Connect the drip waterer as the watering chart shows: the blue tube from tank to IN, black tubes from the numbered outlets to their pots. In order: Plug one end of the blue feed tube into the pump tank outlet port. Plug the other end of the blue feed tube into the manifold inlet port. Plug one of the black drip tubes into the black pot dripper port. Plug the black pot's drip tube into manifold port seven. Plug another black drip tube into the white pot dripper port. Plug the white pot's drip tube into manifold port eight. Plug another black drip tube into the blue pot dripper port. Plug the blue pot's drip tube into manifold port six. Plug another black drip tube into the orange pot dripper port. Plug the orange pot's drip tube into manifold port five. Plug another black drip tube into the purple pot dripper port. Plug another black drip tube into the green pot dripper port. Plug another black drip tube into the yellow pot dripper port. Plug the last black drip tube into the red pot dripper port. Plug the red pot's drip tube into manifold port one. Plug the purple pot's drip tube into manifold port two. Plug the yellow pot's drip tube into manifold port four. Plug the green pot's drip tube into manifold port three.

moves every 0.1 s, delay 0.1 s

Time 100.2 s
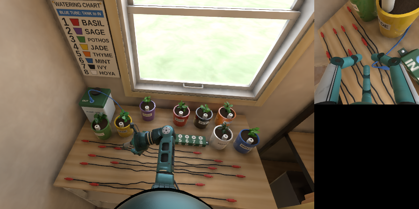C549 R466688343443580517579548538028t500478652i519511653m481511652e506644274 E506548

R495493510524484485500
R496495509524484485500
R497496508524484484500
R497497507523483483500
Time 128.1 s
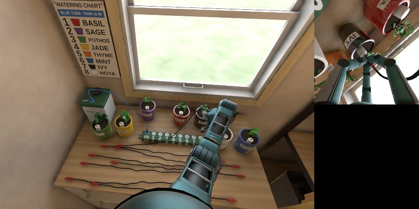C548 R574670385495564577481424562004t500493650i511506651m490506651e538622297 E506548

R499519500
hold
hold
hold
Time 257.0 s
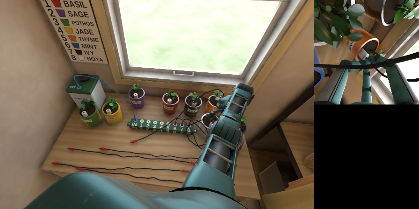C552 R592666385508570571506428569000t500502645i510506651m490506652e551607302 E541552

Rt500508495i473484479m528484478
Rt500507495i474485480m527484479
Rt500506496i475485481m526485480
R500498501i475486482m526485481
R500497501
Rt500505497i476486483m525485482
Rm525486482
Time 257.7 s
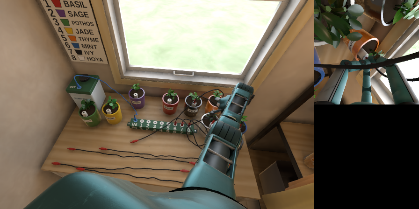C552 R592666385508570571506428569000t500502645i510506652m490506652e551607302 E541552

Rt500504497i477487484m524486483
Ri478488485m523487484
Rt500503498i480488486m522488485
Rt500503499i480489487m521488486
Rt500502499i481489487
R501495501502500500500m520488487
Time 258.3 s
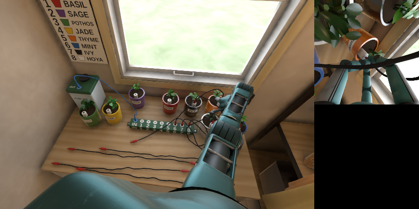C552 R592665385508570571506428569000t500501646i510506652m490506652e551607302 E541552

R501493501t500501499i482490489m519489488
Rt500501500i483490490m518490489
R499500498500500500500i484491490
Rt500500501i484491490m517490489
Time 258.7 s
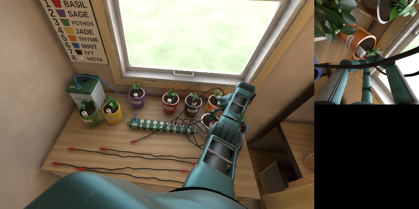C552 R592663386509568573506427568000t500501646i510506652m490506652e551607301 E541552

Rt500489506i498499500m501499500
R500500500
hold
hold
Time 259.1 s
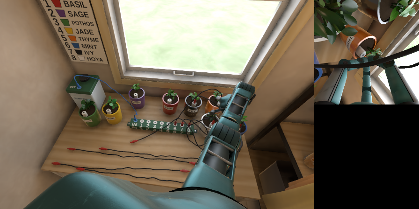C552 R592663385509568573506427568003t500492651i509505653m491505653e551608301 E541552

hold
hold
hold
hold
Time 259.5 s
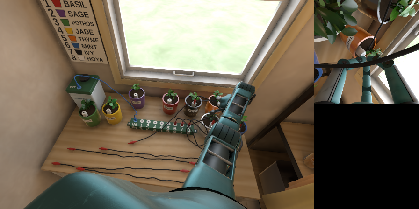C552 R592663385509568573506427568004t500490652i508505652m491505653e551608301 E541552

R500499500t500499500i501501500m499500500
R501493501501500500500t500494500i506503500m495503500
R502485502503501501500t500488500i511506500m490506500
R504473504506503504500
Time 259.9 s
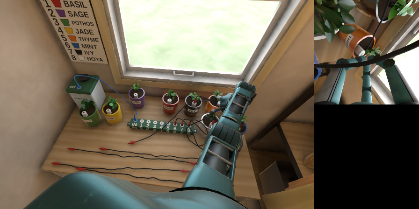C552 R592661386509567573506426567010t500487652i511506652m489506652e551608301 E541552

R504463505510505507500
R503454502514507512500m497502500
R499450498516508517500
R494449493518508520500
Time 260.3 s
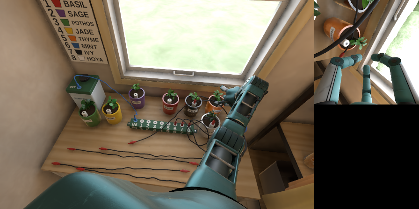C552 R594645387507556582521418554028t500478652i519511652m481511653e553610298 E541552

R489451489518507522500
R485456484517507524500
R483459481515507525500
R479464478513506526500
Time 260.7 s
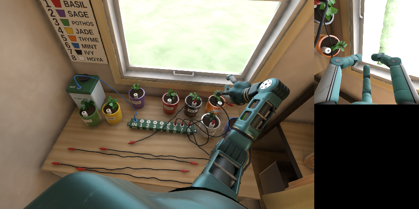C552 R589624382503536593552420529028t500478652i519511652m481511652e555616291 E541552

R477468477511505527500
R474474475508504528500
R471478475505503529500
R468485474502501529500
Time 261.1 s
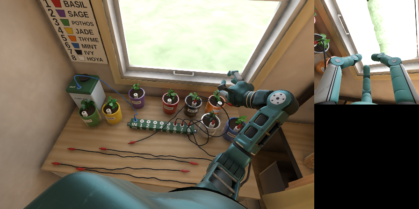C552 R578611372499524597581443515028t500478652i519511652m481511652e554624282 E541552

R466490475498499529500
R464495475494498529500
R463498475492497527500
R462502476489495526500
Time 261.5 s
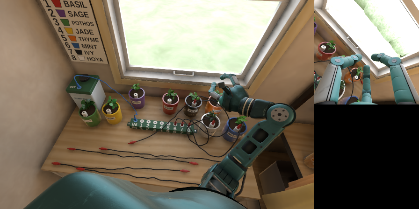C552 R564607361489527596597481517028t500478652i519511652m481511652e550630276 E541552

R460505477486494525500
R458508479483493524500
R458511480481492522500
R457513481480491521500
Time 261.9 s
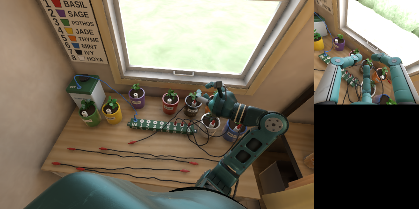C552 R546610352470539587595519524028t500478652i519511652m481511652e545635273 E541552

R457515482478490519500
R457517484477489517500
R457519486475489516500
R457521489474489514500
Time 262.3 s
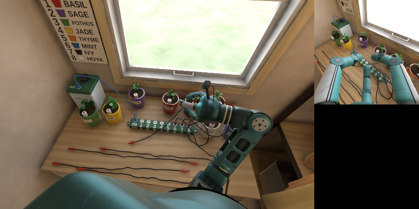C552 R528617344447553566582551525028t500478652i519511652m481511652e539637272 E541552

R457524491473489512500
R456528493473489510500
R457531496472489508500
R457535500473489505500
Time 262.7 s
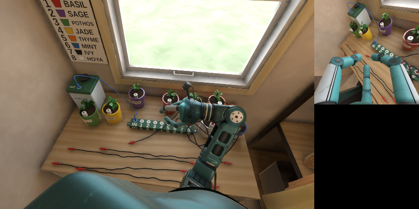C552 R509628339429563533569571513028t500478652i519511652m481511652e532639274 E541552

R457540503476490502500
R457545506481490500500
R459548508485490498500
R463551509492490496500
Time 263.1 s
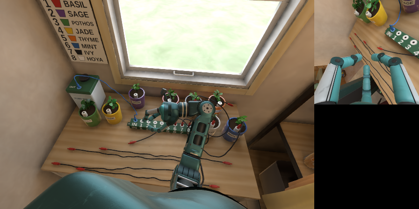C552 R490646340425566500566575499028t500478652i519511652m481511652e525639279 E541552

R469552509498491496500
R478550507502493496500
R487546506504494496500
R495538504505496497500
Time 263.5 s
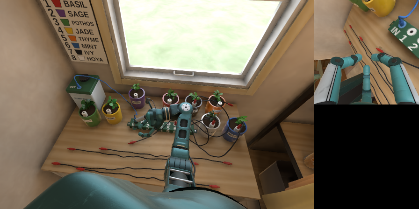C552 R479667342429570488570571504028t500478652i519511652m481511652e519636285 E541552

R500529502505497499500
R502520501
R501513500502499499500
R500507500
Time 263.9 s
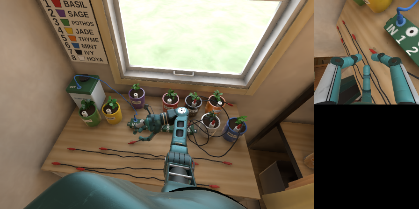C552 R478678343431571489570570511028t500478652i519511652m481511652e519634289 E541552

hold
hold
hold
R500502499
R500509499e500510499
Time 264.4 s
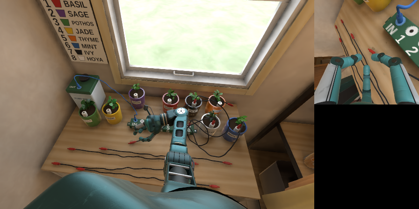C552 R478680343431572489571569512028t500478652i519511652m481511652e519633289 E541552

R500517500e500519499
R500523500e500524500
R500523501e500522500
R500521500e500522500
